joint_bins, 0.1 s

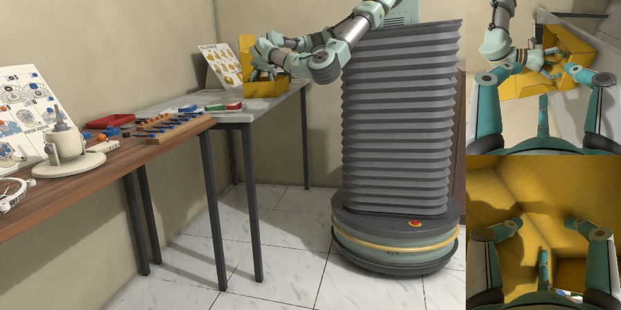R joints 59 15 -59 78 75 -110 -33, 634 -94 797, 34 -2 -94, -44 88 -17, 75, tips 0 -46 147, 39 23 147, -39 23 146. L joints 35 39 -33 99 125 -66 -7, 522 87 922, 20 -94 -28, -54 13 -83, 75, tips 0 46 147, 39 -23 147, -40 -23 147. Torso joints 324. Base. Camera 65 1673 1029, 37 -88 -30, -93 -36 -10

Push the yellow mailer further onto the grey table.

128 127 128 126 129 128 126 135 128 128 128 128 128 128 128 128 128 128 128 128 128 128 128 128 136 128 128 128 128 128 128 128 128 128 128 128 128 128
